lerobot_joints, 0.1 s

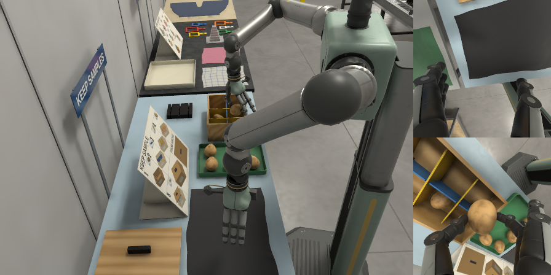R joints 92 51 -113 105 -69 0 -7, 469 -283 165, -7 4 -100, -86 51 8, 48, tips 0 -34 144, 23 88 141, 0 32 146, -23 79 145. L joints -21 120 -10 128 -47 4 -138, 348 439 230, 0 0 -100, 0 -100 0, 126, tips 0 76 145, 23 -74 147, 0 -74 147, -23 -74 147. Torso joints 889. Base. Camera 241 1103 1052, 22 -77 -60, -97 -23 -5
{"right_j1.pos": 92.0, "right_j2.pos": 51.4, "right_j3.pos": -113.1, "right_j4.pos": 105.1, "right_j5.pos": -69.4, "right_j6.pos": 0.2, "right_j7.pos": -6.7, "right_grip.pos": 38, "right_thumb_x.pos": 0.0, "right_thumb_y.pos": -34.0, "right_thumb_z.pos": 144.4, "right_index_x.pos": 23.0, "right_index_y.pos": 87.7, "right_index_z.pos": 140.8, "right_middle_x.pos": 0.0, "right_middle_y.pos": 31.6, "right_middle_z.pos": 145.9, "right_ring_x.pos": -23.0, "right_ring_y.pos": 78.6, "right_ring_z.pos": 144.8, "left_j1.pos": -20.8, "left_j2.pos": 119.6, "left_j3.pos": -10.3, "left_j4.pos": 127.5, "left_j5.pos": -47.5, "left_j6.pos": 3.8, "left_j7.pos": -138.1, "left_grip.pos": 100, "left_thumb_x.pos": 0.0, "left_thumb_y.pos": 75.7, "left_thumb_z.pos": 144.9, "left_index_x.pos": 23.0, "left_index_y.pos": -74.1, "left_index_z.pos": 146.5, "left_middle_x.pos": 0.0, "left_middle_y.pos": -74.1, "left_middle_z.pos": 146.5, "left_ring_x.pos": -23.0, "left_ring_y.pos": -74.1, "left_ring_z.pos": 146.5, "t1.pos": 888.5, "forward.pos": 0.0, "left.pos": 0.0, "turn_left.pos": 0.0}

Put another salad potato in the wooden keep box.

{"right_j1.pos": 90.8, "right_j2.pos": 51.1, "right_j3.pos": -113.3, "right_j4.pos": 103.9, "right_j5.pos": -68.5, "right_j6.pos": -0.3, "right_j7.pos": -7.6, "right_grip.pos": 26, "right_thumb_x.pos": 0.0, "right_thumb_y.pos": -1.0, "right_thumb_z.pos": 132.7, "right_index_x.pos": 23.0, "right_index_y.pos": 87.4, "right_index_z.pos": 141.0, "right_middle_x.pos": 0.0, "right_middle_y.pos": -13.7, "right_middle_z.pos": 124.8, "right_ring_x.pos": -23.0, "right_ring_y.pos": 78.2, "right_ring_z.pos": 145.0, "left_j1.pos": -20.8, "left_j2.pos": 119.6, "left_j3.pos": -10.2, "left_j4.pos": 127.5, "left_j5.pos": -47.5, "left_j6.pos": 3.8, "left_j7.pos": -138.1, "left_grip.pos": 100, "left_thumb_x.pos": 0.0, "left_thumb_y.pos": 75.7, "left_thumb_z.pos": 144.9, "left_index_x.pos": 23.0, "left_index_y.pos": -74.1, "left_index_z.pos": 146.5, "left_middle_x.pos": 0.0, "left_middle_y.pos": -74.1, "left_middle_z.pos": 146.5, "left_ring_x.pos": -23.0, "left_ring_y.pos": -74.1, "left_ring_z.pos": 146.5, "t1.pos": 888.5, "forward.pos": 0.0, "left.pos": -0.1, "turn_left.pos": 0.0}
